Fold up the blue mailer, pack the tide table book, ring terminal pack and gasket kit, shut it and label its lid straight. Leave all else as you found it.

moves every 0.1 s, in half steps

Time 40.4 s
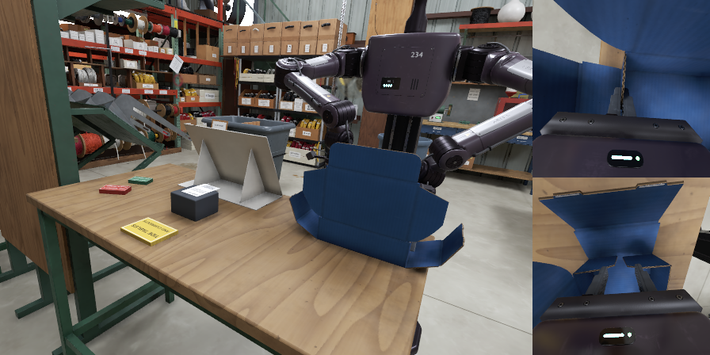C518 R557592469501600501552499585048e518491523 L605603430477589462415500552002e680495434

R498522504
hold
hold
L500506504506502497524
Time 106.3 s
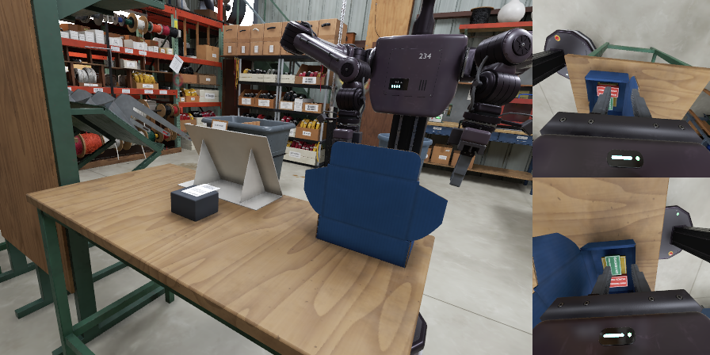C518 R564559478503600498552500585036e522459535 L614551418490599507447501415036e688461438

R462412572500500496500e467462597 L451506470
R460414568502500496500e473472597 L485502491
R454424544499500494500e485480580
R445440509499500494500
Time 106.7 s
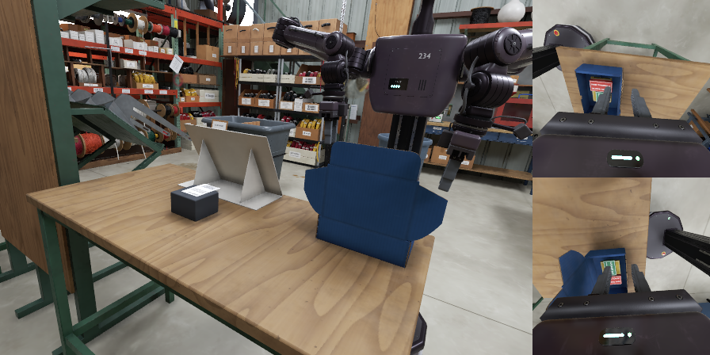C518 R554541491507600496552500585036e516452557 L607551414490599510447503415036e680462438

R444482459499502494500 L504498500500500500500
R450524418499502494500
R457544400500500496500
R460546397500500498500e526516407
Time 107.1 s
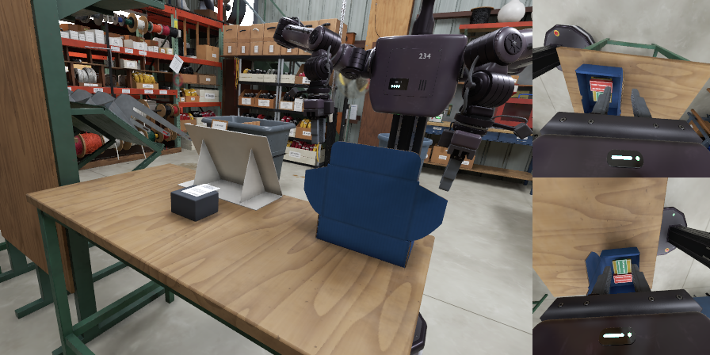C518 R542543476511599496553497585036e518454549 L607551413490599510447503415036e679462438

R465542407498500498500e530516413
R470536420498500498500
R481524450498500498500
R492512477
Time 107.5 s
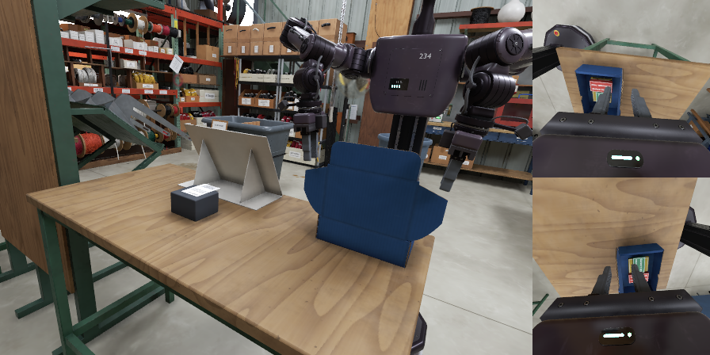C518 R536551459514599496553496585036e524457534 L607551413490599510447503415036e680462438

R497504492
L500500504
hold
hold
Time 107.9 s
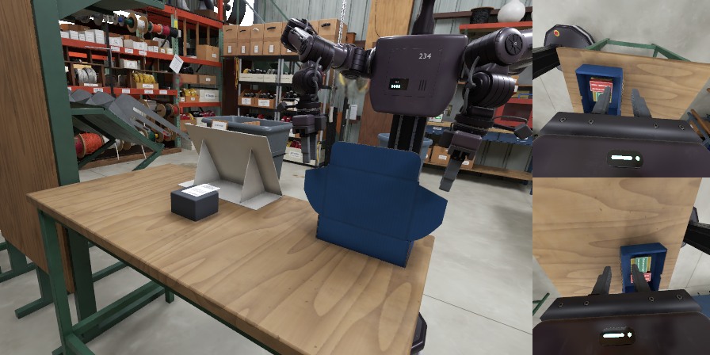C518 R535551458513599495553497585036e524458533 L607552414490599510447503415036e680462438

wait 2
L502498502
R502500504 L504498502
hold
L502500502
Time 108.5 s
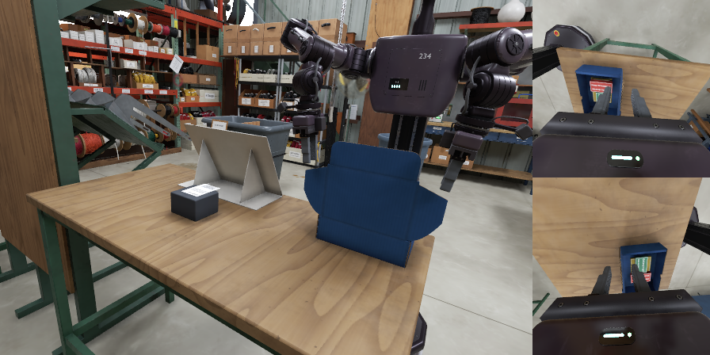C518 R536552458513599495553497585036e524458533 L608552413490599510447503415036e680462438

hold
hold
R506518501 L499518506
R510538501 L499538508
R510546501 L499548506
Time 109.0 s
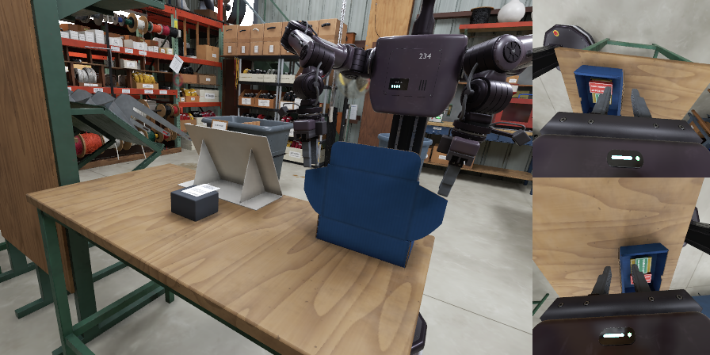C518 R537556458513599495553497585036e524460532 L607556414490599510447503415036e679465438

R508542499 L496542504
R506524501 L499524506
L502506504
R502498504
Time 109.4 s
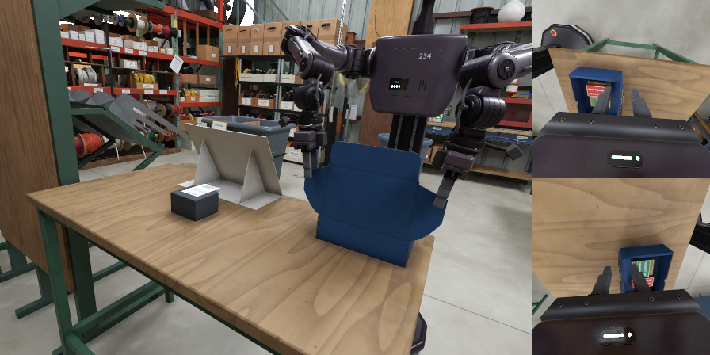C518 R537562457513599495553497585036e524463530 L606562414490599510447503415036e678468437

R502498504498498500464 L502498504500500500464
hold
R500500502500500500500
hold
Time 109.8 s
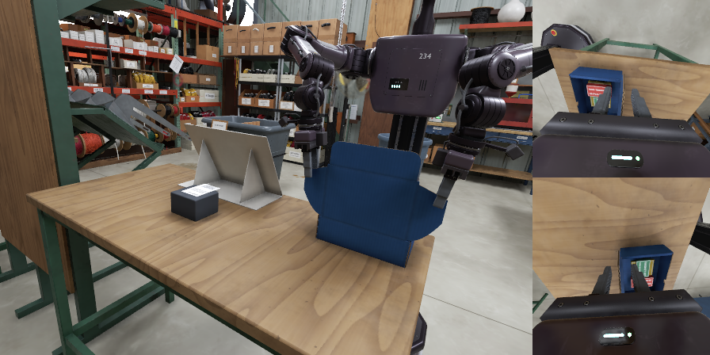C518 R538562457513599495552498585028e524463531 L607562414490599510447503415036e678468437

hold
hold
hold
hold
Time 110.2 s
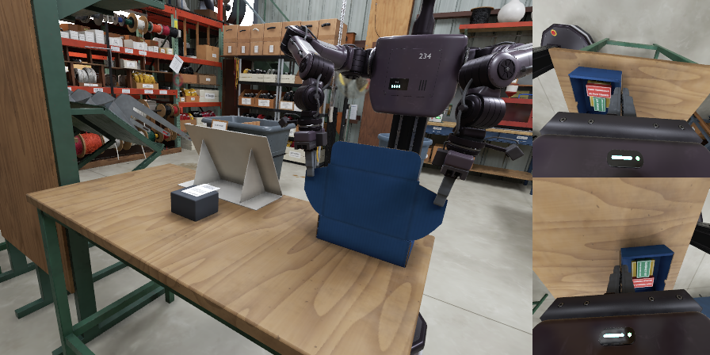C518 R537562457513599495552497585002e524463531 L606562414490599510447503415002e678468437

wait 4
L502496504
hold
hold
hold
R507498509500520500500 L505496510500480500500
R512498517500542502500 L508496517498460500500
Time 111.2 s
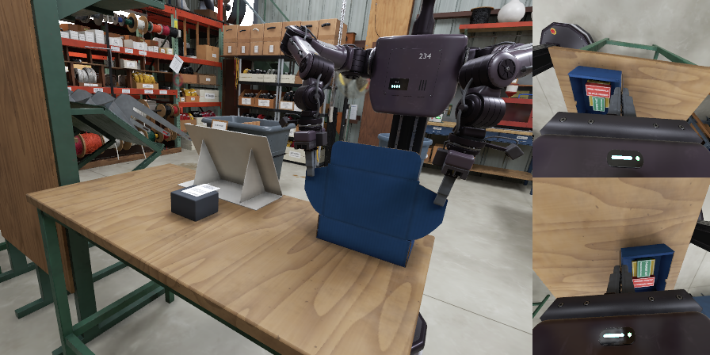C518 R538562457513599495554497584002e523464532 L607562414490599510449503414002e679468437

R518496520500554502500e491508513 L508496525498448500500
R522496520502560502500e493506511 L509496529500440498500
R526498518502564502500e496512504 L505498532502434498500
R528500516502568502500e498518500 L501498532500432498500
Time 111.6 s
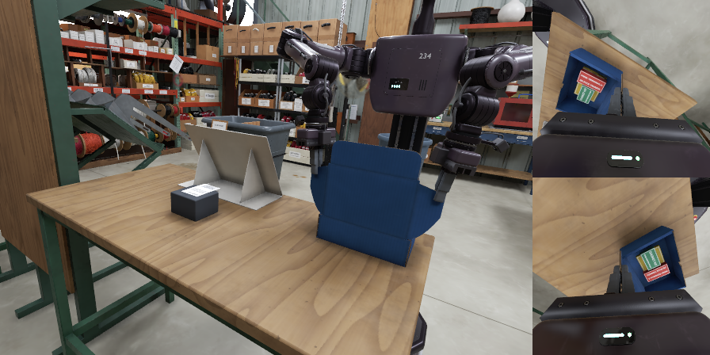C518 R542561461508599490587498549002e520465537 L608562420487599503495502400002e686471437

R527500510502568502500e501514494 L497498530500432498500
R529500507502568500500e507512485 L493498531500432498500
R531498505502568502500 L489498529500432498500
R530498503500568502500 L487498529500434500500
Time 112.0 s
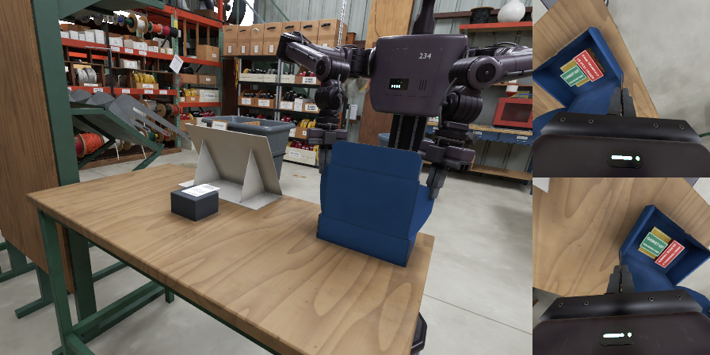C518 R548561463501599488600499499002e520468536 L607562426489599495546501411002e685473437

R530502503496562502500 L489500531496438502500e478506498
R531504507491556507500 L493504533491444507500
R534510517479548512500 L500510538481452514500
R534518525469536515500 L508516541474462523500
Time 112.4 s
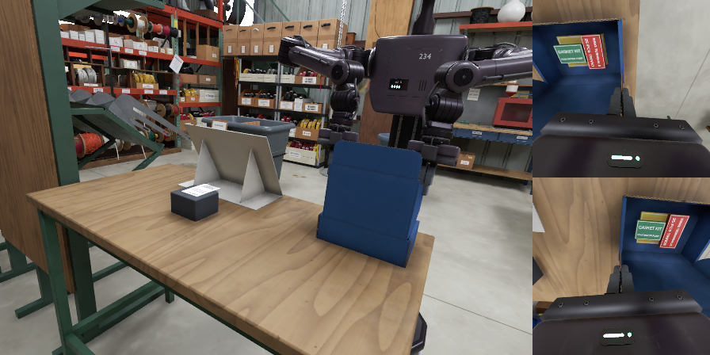C518 R554563464489598481590501457002e521472534 L605563432488598482579499438002e684476437

R531526531462522520500e495522509 L516524543466478527500
R527532536458510524500 L520530540460490528500
R525538536458502524500e499554512 L522536538458498528500
R521538530460500524500e496570516 L519536532462500526500
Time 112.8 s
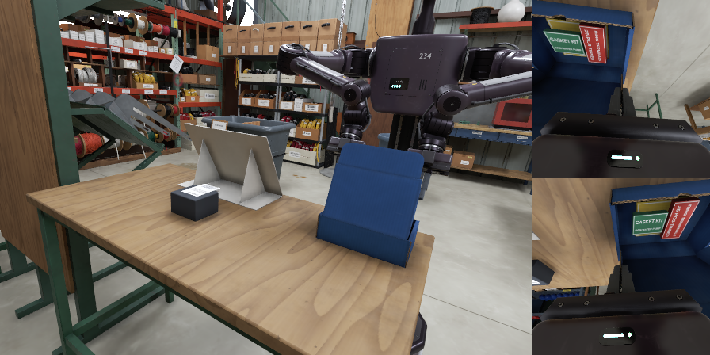C518 R560569471472584454585500447002e520479537 L609570441471584454585500447002e690483438

R512524519475500516500e501550512 L512520519477500514500e517528506
L505506508492500505500
hold
hold
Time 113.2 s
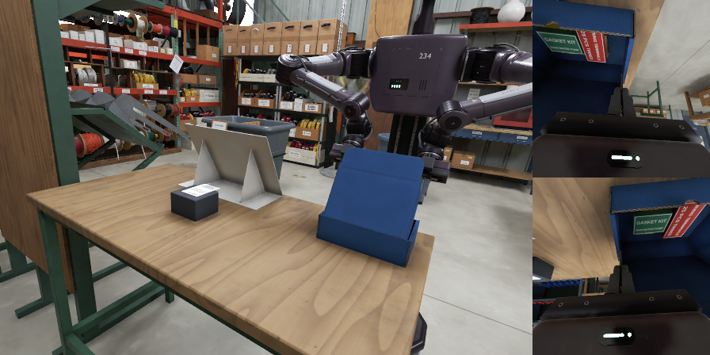C518 R562572473466577446585500447002e520485538 L610573443466577446585500447002e693486439

R500500502 L500496502500500500512
hold
hold
hold
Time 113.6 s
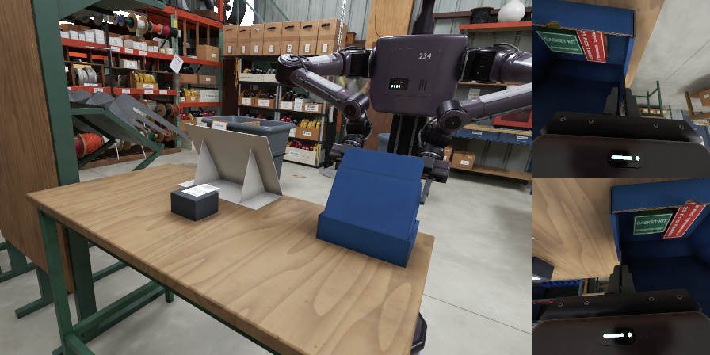C518 R562572473466577446585501447002e520486538 L610572443466577446585500447014e693486439

L505494506500500500536
L516474517500508498500
L530452525502518496500
L537456513507534491500e582436513
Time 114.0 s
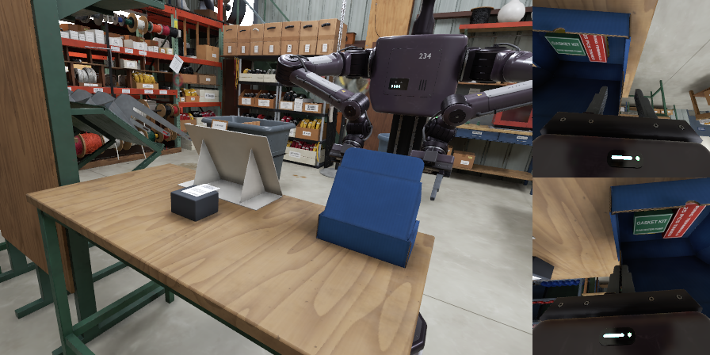C518 R562572473466577446585501448002e520486538 L613567446464577448581499442050e698483439

L536470495511550489500e611430528
L533472483511560489500
L537470483511568489500
L533470485505572493500
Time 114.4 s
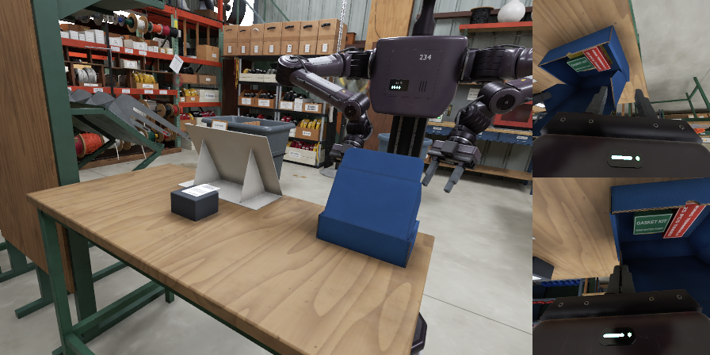C518 R562572473466577446585501447002e520486539 L621561444454584473549499413050e723472449

L525474488498572502500e567496546
L511478491491570513500e548500538
L497482494486566525500
L492482497483564532500
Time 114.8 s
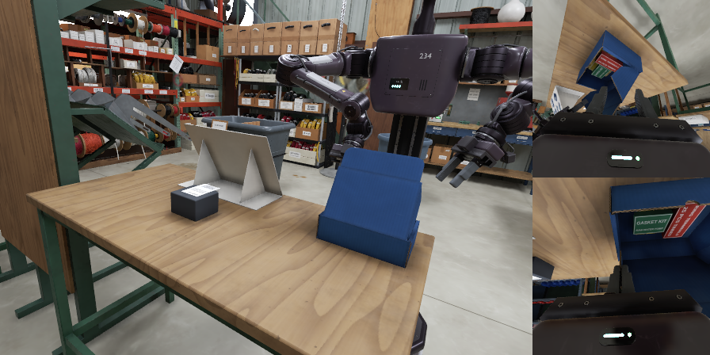C518 R562572473466577446585501447002e520486538 L624556441438579497499496400050e735473459

L492482499481564534500
L490480501481562536500
L488480503481560538500
L485480507484554546500
